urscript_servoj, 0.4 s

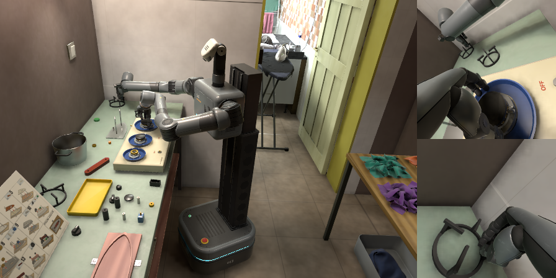R joints 0 69 10 61 30 -62 60, 393 -855 872, 2 -11 -99, 17 -98 11, 0, tips 15 39 122, 24 54 125, 6 54 124, -13 42 56. L joints 79 -1 -73 90 63 -57 20, 347 -340 914, 0 -1 -100, -5 100 -1, 76, tips 16 0 123, 28 -92 125, 6 -93 124, -13 -40 65. Torso joints 597. Base. Camera 770 1312 1762, -40 -77 -50, -90 44 4
servoj([-0.0030, 1.2000, 0.1780, 1.0669, 0.5303, -1.0784, 1.0413]) # right
rq_move(255) # right
set_thumb([0.015, 0.039, 0.122]) # right
set_index([0.024, 0.054, 0.125]) # right
set_middle([0.006, 0.054, 0.124]) # right
set_ring([-0.013, 0.042, 0.056]) # right
servoj([1.3829, -0.0119, -1.2773, 1.5757, 1.0961, -0.9975, 0.3509]) # left
rq_move(53) # left
set_thumb([0.016, 0.000, 0.123]) # left
set_index([0.028, -0.092, 0.125]) # left
set_middle([0.006, -0.093, 0.124]) # left
set_ring([-0.013, -0.040, 0.065]) # left
set_torso([0.597])
set_base([0.000, 0.000, 0.0000])

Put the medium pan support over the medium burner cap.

servoj([-0.1149, 1.2562, 0.3241, 1.2322, 0.6077, -1.1723, 0.9613]) # right
set_thumb([0.026, 0.084, 0.091]) # right
set_index([0.022, 0.026, 0.109]) # right
set_middle([0.006, 0.031, 0.108]) # right
servoj([1.4453, 0.0368, -1.1646, 1.6344, 1.1795, -1.0933, 0.3365]) # left
rq_move(88) # left
set_thumb([0.016, -0.008, 0.123]) # left
set_index([0.027, -0.086, 0.125]) # left
set_middle([0.006, -0.085, 0.124]) # left
set_ring([-0.013, -0.040, 0.066]) # left
set_base([0.000, 0.000, -0.0002])
